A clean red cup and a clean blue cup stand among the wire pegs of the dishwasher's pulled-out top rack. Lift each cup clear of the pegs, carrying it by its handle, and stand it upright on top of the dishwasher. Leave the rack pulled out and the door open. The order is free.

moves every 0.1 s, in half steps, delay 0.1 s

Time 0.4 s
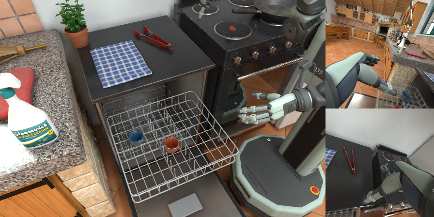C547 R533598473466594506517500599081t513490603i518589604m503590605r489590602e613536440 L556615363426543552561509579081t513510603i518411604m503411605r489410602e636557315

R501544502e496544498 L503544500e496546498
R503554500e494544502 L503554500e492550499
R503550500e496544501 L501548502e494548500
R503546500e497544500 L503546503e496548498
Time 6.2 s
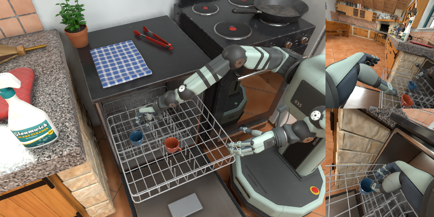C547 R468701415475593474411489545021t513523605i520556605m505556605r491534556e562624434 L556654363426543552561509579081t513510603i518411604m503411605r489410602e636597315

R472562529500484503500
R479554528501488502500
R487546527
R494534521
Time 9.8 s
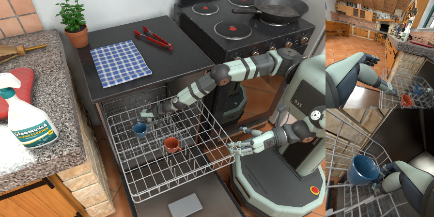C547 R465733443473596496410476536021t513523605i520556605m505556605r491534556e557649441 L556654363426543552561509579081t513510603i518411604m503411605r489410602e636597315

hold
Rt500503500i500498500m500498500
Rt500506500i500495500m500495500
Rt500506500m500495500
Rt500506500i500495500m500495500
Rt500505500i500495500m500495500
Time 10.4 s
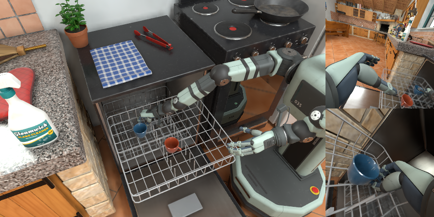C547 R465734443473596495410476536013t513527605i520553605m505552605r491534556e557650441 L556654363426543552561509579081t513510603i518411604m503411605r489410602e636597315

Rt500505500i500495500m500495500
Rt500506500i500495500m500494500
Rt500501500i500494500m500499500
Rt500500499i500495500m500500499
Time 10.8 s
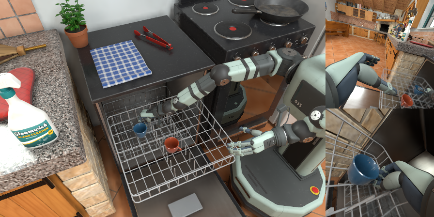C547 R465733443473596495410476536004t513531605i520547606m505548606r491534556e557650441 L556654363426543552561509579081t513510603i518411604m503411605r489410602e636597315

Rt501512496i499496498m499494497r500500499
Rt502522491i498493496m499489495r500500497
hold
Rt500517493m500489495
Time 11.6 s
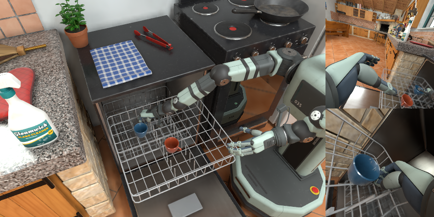C547 R466734443473596495410476536000t514535604i519543604m504547606r491534551e557650441 L556654363426543552561509579081t513510603i518411604m503411605r489410602e636597315

Rr500500498
hold
hold
Rm501489494r500501498
Rt499515493
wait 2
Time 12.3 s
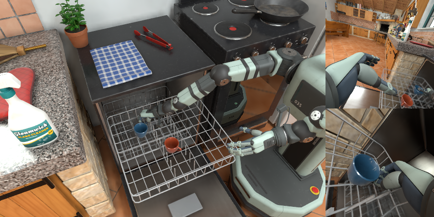C547 R465734443473596495410476536000t514535604i520543604m505547606r491535548e557650441 L556654363426543552561509579081t513510603i518411604m503411605r489410602e636597315

Rt499515494r500501499
R500496500
R500486500
R503474500
R503456500
R505444496
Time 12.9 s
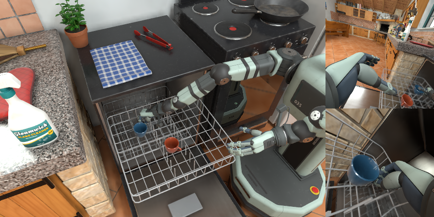C547 R465731443473596495410476536000t513535604i520543604m505547605r491536547e557647441 L556654363426543552561509579081t513510603i518411604m503411605r489410602e636597315

R506432489t499518492i498493497m500488494
R511428480t499520490i498492496
R515430469t500522489i497490496m499486493
R519442460m497487493
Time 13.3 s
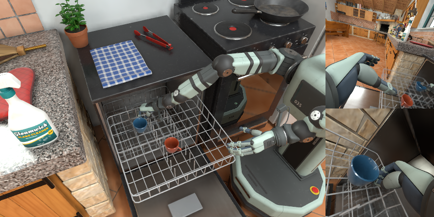C547 R467717440473596495410476536000t513535604i520542604m507547605r491536547e559632439 L556654363426543552561509579081t513510603i518411604m503411605r489410602e636597315

R519456457i498491496
R517468462m500486492
R512480477m503485492
hold
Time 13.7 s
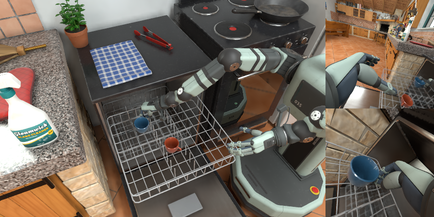C547 R470709431473596495410476536000t513536604i520542604m501546605r491536547e562625435 L556654363426543552561509579081t513510603i518411604m503411605r489410602e636597315

hold
Rt499521490m499485492
R503494500
R505478496
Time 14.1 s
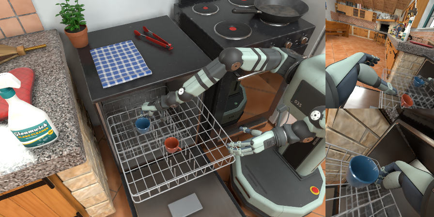C547 R470708431473596496410476536000t513536604i520542604m506547606r491536547e562625435 L556654363426543552561509579081t513510603i518411604m503411605r489410602e636597315

R508456491e514472488
R511436485500494500500
R516422481500490500500
R518410482499484498500
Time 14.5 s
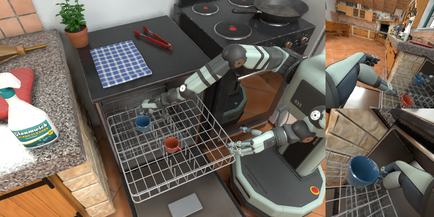C547 R471701429473596495409476535000t513536604i520542604m504547606r491536547e564619433 L556654363426543552561509579081t513510603i518411604m503411605r489410602e636597315

R519400479497480497500
R517394480497478497500
R517392477499476498500
R519394476500476497500
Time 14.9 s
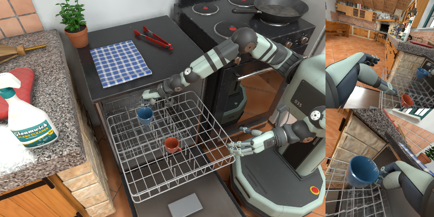C547 R475678424476596490405478520000t513536604i520542604m504547606r491536547e573601438 L556654363426543552561509579081t513510603i518411604m503411605r489410602e636597315

R519392476499476496500
R517392477497476497500i496491495m500485491
R517390480497478497500
R518392487500478497500
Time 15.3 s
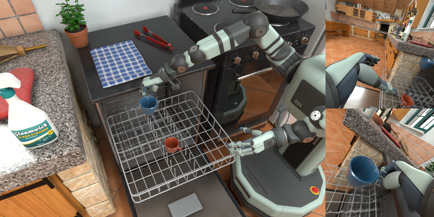C547 R478658419479597486402480505000t513536604i519542604m504547606r491536547e579593442 L556654363426543552561509579081t513510603i518411604m503411605r489410602e636597315

R520390496500476497500
R520394517499476498500
R520400538497476497500
R518420567499476496500
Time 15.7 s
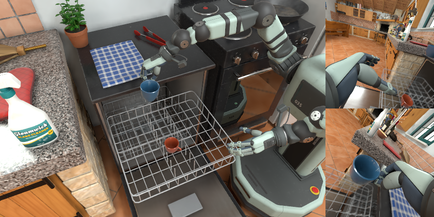C547 R482636418484597483402482489000t512536604i516542604m503546605r491536547e585587448 L556654363426543552561509579081t513510603i518411604m503411605r489410602e636597315

R516442586500476497500
R511466601500476497500t499521490m501485491
R509484608500476497500
R507498610499478496500
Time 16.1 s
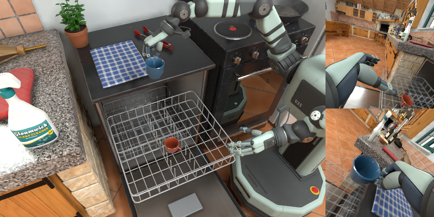C547 R485623435489597480405484472000t512536604i516542604m503546605r491536547e585587463 L556654363426543552561509579081t513510603i518411604m503411605r489410602e636597315

R506502608499478496500m499488494
R506506605500476497500
R507514600500478497500
R506528587500480497500t503520491i501491496
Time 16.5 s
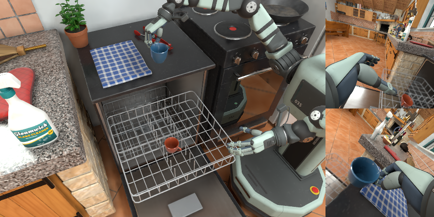C547 R486624458496598478411486456000t509536603i516542603m507545605r491536547e581594479 L556654363426543552561509579081t513510603i518411604m503411605r489410602e636597315

R505544570502482499500
R504554544502486499500
R504558523500492500500
R505556509499496498500
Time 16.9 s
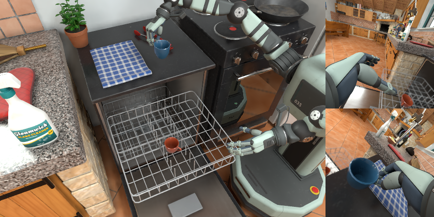C547 R486632474499598479418487445000t510536604i518542604m508546605r491536547e576605488 L556654363426543552561509579081t513510603i518411604m503411605r489410602e636597315

R504546502
R504538499
R503528497
R503514497t504520491m496487493
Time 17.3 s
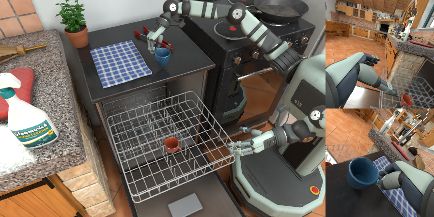C547 R486643475501598478419488443000t510536604i518542604m508546605r491536547e576607491 L556654363426543552561509579081t513510603i518411604m503411605r489410602e636597315

hold
R504498499
hold
hold
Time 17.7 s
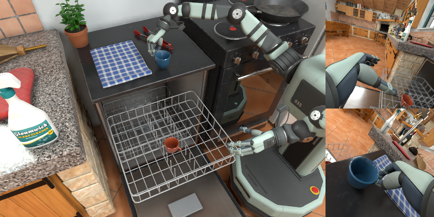C547 R487646475501598478419488443000t511536604i518542604m508546605r491536547e576607491 L556654363426543552561509579081t513510603i518411604m503411605r489410602e636597315

R503500497
R503504497t504520491m496486492
R504508499
R503508500
R503506500
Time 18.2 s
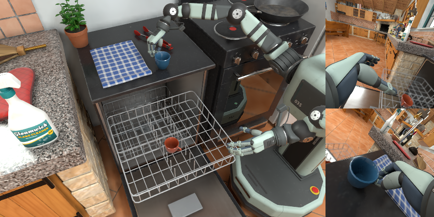C547 R486647475501598478419488443000t511536604i518542604m507546605r491536547e576607491 L556654363426543552561509579081t513510603i518411604m503411605r489410602e636597315

R504506499
R504506499
R503506497
R503508497
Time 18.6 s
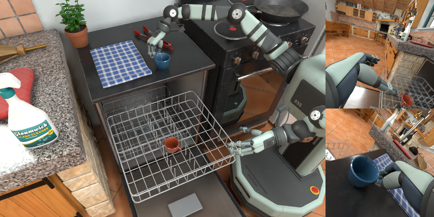C547 R487649475501598478419488443000t512535604i518542604m506546605r491536547e576607491 L556654363426543552561509579081t513510603i518411604m503411605r489410602e636597315

R503498500
R503496500t505521490
hold
hold
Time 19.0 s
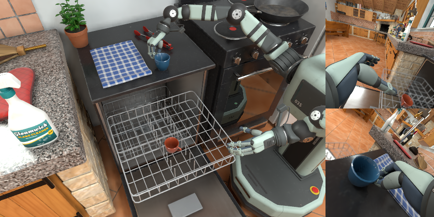C547 R486649475501598478419488443000t512535604i518542604m506546605r491536547e576607491 L556654363426543552561509579081t513510603i518411604m503411605r489410602e636597315

hold
hold
R503498497t504519492i499492496m498487492
Rt502509497i500496498m499494497
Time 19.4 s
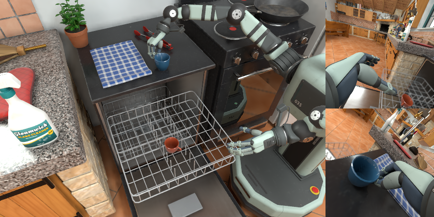C547 R486649475501598478419488443000t512535604i518542604m506546605r491536547e576607491 L556654363426543552561509579081t513510603i518411604m503411605r489410602e636597315

Rt500499500i500501500m501500500
Rm501501500
Ri500501500
Rt500499500i500501500m500501500
Rt500498500i500502500m500502500
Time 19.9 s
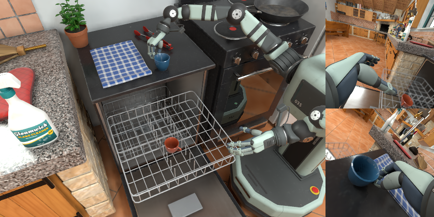C547 R486649475501598478419488443000t512534604i518544604m507548606r491536547e576607491 L556654363426543552561509579081t513510603i518411604m503411605r489410602e636597315

Rt500493500i500507500m500506499r500499501
Rt500488500i501513501m499508499r500499504
Rt500486500i501516501m499509500r500498506
Rt500492500i501509501r500499506
Ri501503500r500499505
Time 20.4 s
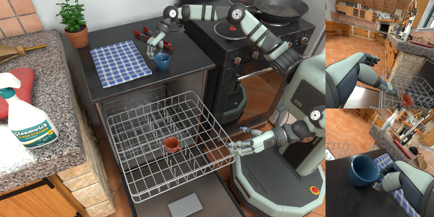C547 R486649475501598478419488443019t512524604i519555605m506555605r491535550e576607491 L556654363426543552561509579081t513510603i518411604m503411605r489410602e636597315

Ri501499500
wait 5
R504498499
hold
hold
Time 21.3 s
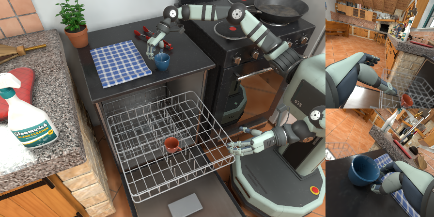C547 R487649475501598478419488443026t512520604i520558605m506559606r491534555e576607491 L556654363426543552561509579081t513510603i518411604m503411605r489410602e636597315

R503476500i500501500m500499499
R500452500i500500501
R499430498501500502500t501506499i500498500m499496499
R502426490501498502500t500501500i500499500m500499500
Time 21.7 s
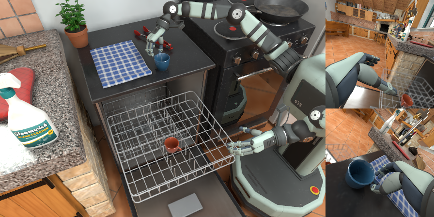C547 R486641475500598478419488443024t512521604i520558606m506557605r491534555e576607490 L556654363426543552561509579081t513510603i518411604m503411605r489410602e636597315

R516436457503496503500t500502500i500498499
R531458423505494503500t501510498i499494499m500496499r500500499
R543478402507492505500t500500501i500499500m500500501r500500501
R546494397507490505500t500505499i500498500m500498500r501500500
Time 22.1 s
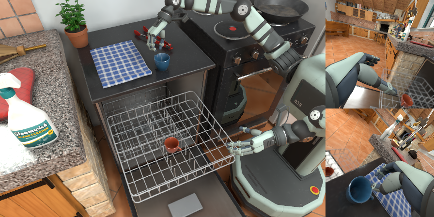C547 R490632464499598481421488440015t513527603i519554605m505555604r491534555e579600486 L556654363426543552561509579081t513510603i518411604m503411605r489410602e636597315

R545504396505490506500t499495501i501502501m500502501r500500501
R543508397505490506500
R543520397508490506500t500496501
R541532401508490506500i500501500
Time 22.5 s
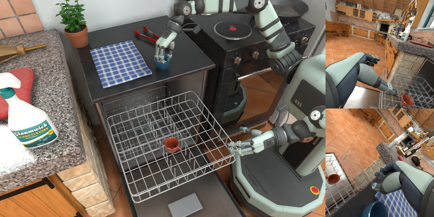C547 R499633443496599485426487434019t512524604i520556605m505556605r492534556e588588476 L556654363426543552561509579081t513510603i518411604m503411605r489410602e636597315

R537550408505490506500
R533564416505490506500
R530580427505490506500
R525588437507490508500
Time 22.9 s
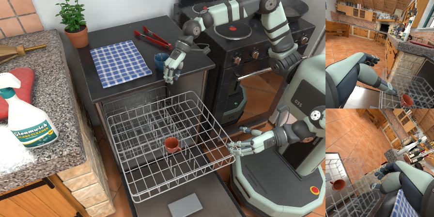C547 R507647422492599490432487427021t513523605i520556605m505556605r491534556e591582460 L556654363426543552561509579081t513510603i518411604m503411605r489410602e636597315

R521596448507490508500
R516600454504490507500
R513604463504490507500
R511604467507490508500
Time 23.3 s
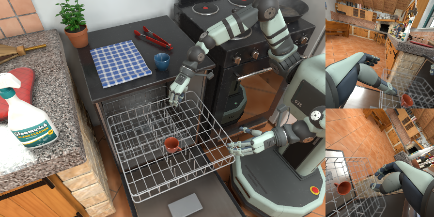C547 R509666413488599493438487423021t513523605i520556605m505556605r491534556e588585453 L556654363426543552561509579081t513510603i518411604m503411605r489410602e636597315

R511606470507490508500
R511606472504490507500
R510604475504492507500
R510602478504492507500
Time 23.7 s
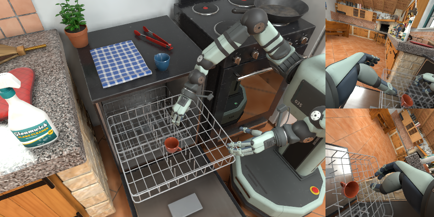C547 R511689407483599496444487418021t513523605i520556605m505556605r491534556e578593446 L556654363426543552561509579081t513510603i518411604m503411605r489410602e636597315

R507594483504492507500
R505584488502492506500
R505572490501494504500
R503566495503496503500
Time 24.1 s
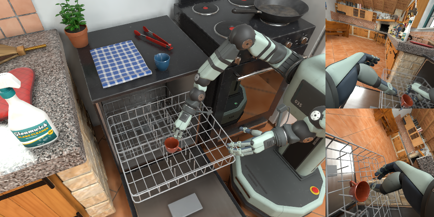C547 R512710403479598497450487415021t513523605i520556605m505556605r491534556e568608440 L556654363426543552561509579081t513510603i518411604m503411605r489410602e636597315

R503554497
R502544499
R502524499
hold
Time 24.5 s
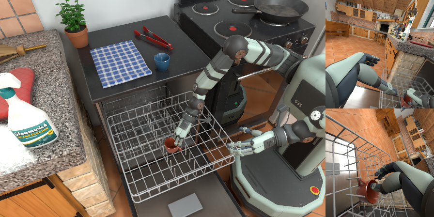C547 R512719403478598498451487414021t513523605i520556605m505556605r491534556e565614438 L556654363426543552561509579081t513510603i518411604m503411605r489410602e636597315

hold
R501498502
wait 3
R500498503
hold
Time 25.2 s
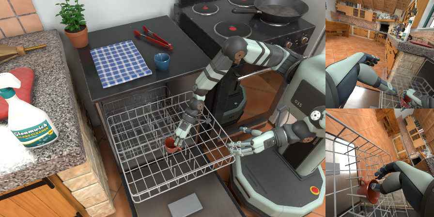C547 R512720403478598498451487414021t513523605i520556605m505556605r491534556e564615438 L556654363426543552561509579081t513510603i518411604m503411605r489410602e636597315

hold
hold
R500512494498500501500
R499526490498502501500
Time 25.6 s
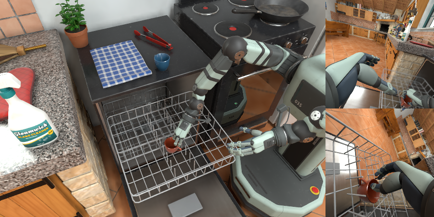C547 R512720403478598498451487414021t513523605i520556605m505556605r491534556e564615438 L556654363426543552561509579081t513510603i518411604m503411605r489410602e636597315

R501536492
R500538494
R502536496
R502532499
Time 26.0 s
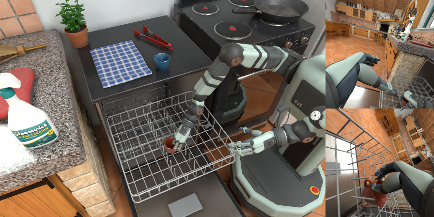C547 R512728402478597498450487415021t513523605i520556605m505556605r491534556e562621437 L556654363426543552561509579081t513510603i518411604m503411605r489410602e636597315

R503526500498500501500
R503520500
hold
hold
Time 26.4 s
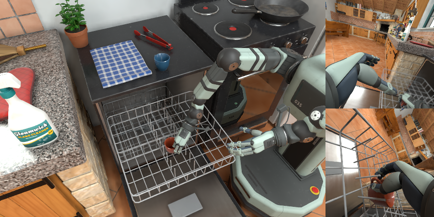C547 R512733401478597497450486415021t513523605i520556605m505556605r491534556e560627437 L556654363426543552561509579081t513510603i518411604m503411605r489410602e636597315

R501498502
Rt500504500i500496500m500496500
Rt500506500i500495500m500495500
Ri500495500m500495500
Rt500505500i500494500m500495500
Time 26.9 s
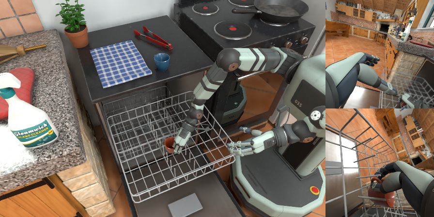C547 R512733402477597497450486415016t513525605i520554605m505553605r491534556e560627437 L556654363426543552561509579081t513510603i518411604m503411605r489410602e636597315

Rt500505500i500494500m500495500
Rt500505500i500494500m500495500
Rt500506500i500494500m500495500
Rt500501500i500495500m500494500
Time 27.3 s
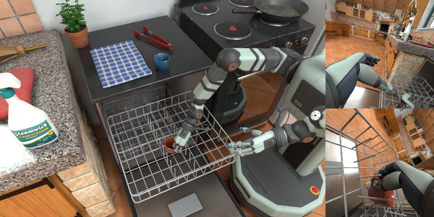C547 R512733402477597497450486415004t513531605i520547606m505548606r491534556e560627437 L556654363426543552561509579081t513510603i518411604m503411605r489410602e636597315

Rt501509497i498495498m500496498r500500499
Rt502519491i497491495m499493495r500500497
Rt504527486i496488493m499491493
Rt505524488
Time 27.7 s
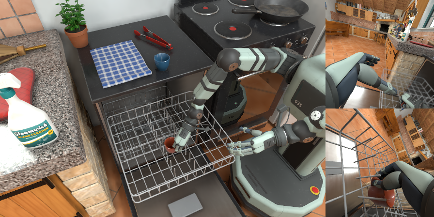C547 R512733402478597497450486415000t512533604i520545606m506544605r491534555e560627437 L556654363426543552561509579081t513510603i518411604m503411605r489410602e636597315

Ri497485493m499491495r500500498
Rt505520490r500500498
Rt503514494i499488495m498494497r500500498
Rt503513495i499489496r500500498
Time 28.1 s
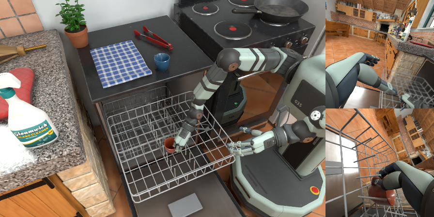C547 R512733402477597497450486415000t512536603i519546605m507543604r492534552e560627437 L556654363426543552561509579081t513510603i518411604m503411605r489410602e636597315

Rr500500498
Rt504514495r500501498
Rt505516494r500501498
hold
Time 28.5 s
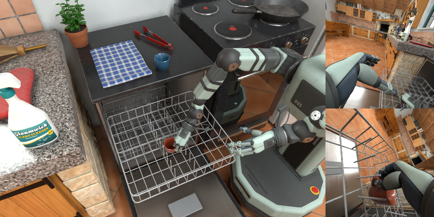C547 R512733402477597497450486415000t511535604i520545606m505543604r491534549e560627437 L556654363426543552561509579081t513510603i518411604m503411605r489410602e636597315

Rt505517493i497488495m499492496r500501498
hold
Rt505518492i497487494r500501499
Rt506518492
Rt506515494i496489495r500501500
R500494500
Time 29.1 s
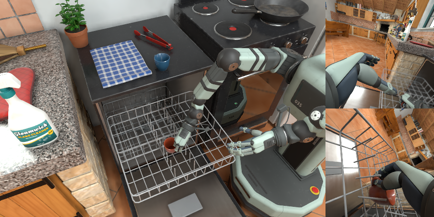C547 R512733402477597497450486415000t511535604i522544605m505543604r491536547e560627437 L556654363426543552561509579081t513510603i518411604m503411605r489410602e636597315

R500484500
R503472500i497488495
R503460500
R503448500t506516493
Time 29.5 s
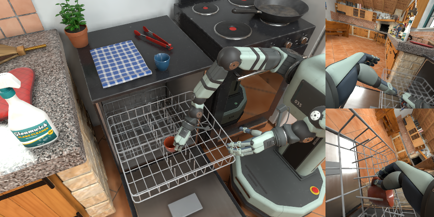C547 R512730402477597497450486415000t511535604i520546606m505542604r491536547e561625437 L556654363426543552561509579081t513510603i518411604m503411605r489410602e636597315

R500438500t507519492i496486494m499492495
R500436500t507521490i496485493m499491494
R501436502t508522489i496484492m500490493
R501440502m501491494
